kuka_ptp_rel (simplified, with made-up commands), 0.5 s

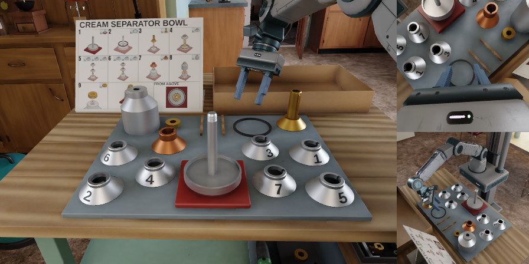R joints -14 54 -2 56 25 91 46, 622 217 102, -42 31 -85, 61 79 -1, 52. Torso joints 459. Base. Camera -69 308 393, 87 6 -50, 5 -100 -3

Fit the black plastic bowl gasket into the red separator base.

PTP_REL {A1 -0.94, A2 4.59, A3 0.84, A4 -3.33, A5 -7.42, A6 2.14, A7 -14.11}
